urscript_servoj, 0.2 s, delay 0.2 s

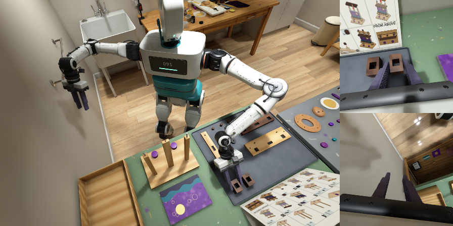R joints 119 98 -102 117 88 -88 19, 396 -471 201, 34 0 -94, 0 100 0, 40. L joints 95 59 -124 103 40 -65 -74, 554 441 35, 50 42 -76, 65 -76 0, 46. Torso joints 328. Base. Camera 794 247 906, -54 -23 -81, -28 96 -8
servoj([2.0688, 1.7086, -1.7733, 2.0422, 1.5287, -1.5315, 0.3376]) # right
rq_move(175) # right
servoj([1.6642, 1.0358, -2.1597, 1.7984, 0.6941, -1.1326, -1.2894]) # left
rq_move(163) # left
set_torso([0.328])
set_base([0.000, 0.000, 0.0000])

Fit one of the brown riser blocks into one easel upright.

servoj([1.6600, 1.0307, -2.1603, 1.7943, 0.6939, -1.1333, -1.2878]) # left
set_base([0.000, 0.000, -0.0002])
